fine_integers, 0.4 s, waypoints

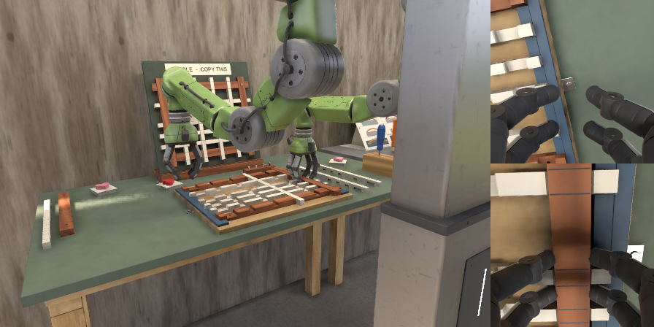R 473 -139 877, 1 0 -100, 0 -100 0, 26, tips 18 -21 146, 18 21 146, -18 21 146, -18 -21 146. L 470 305 965, -1 0 -100, 21 98 0, 22, tips 18 19 146, 18 -19 146, -18 -20 146, -18 19 146. Base. Camera -398 591 1210, 85 -48 -24, -50 -87 -3
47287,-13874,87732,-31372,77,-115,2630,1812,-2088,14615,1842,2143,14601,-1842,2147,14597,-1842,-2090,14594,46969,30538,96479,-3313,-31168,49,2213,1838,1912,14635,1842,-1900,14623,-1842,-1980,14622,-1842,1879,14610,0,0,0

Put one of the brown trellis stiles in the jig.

47224,-13872,87288,-31373,97,-116,1127,1810,-884,14117,1842,437,13991,-1842,437,13966,-1842,-492,13993,46958,30535,96486,-3312,-31165,39,2229,1838,1908,14630,1842,-1942,14627,-1842,-1918,14621,-1842,1889,14605,13,-12,-3
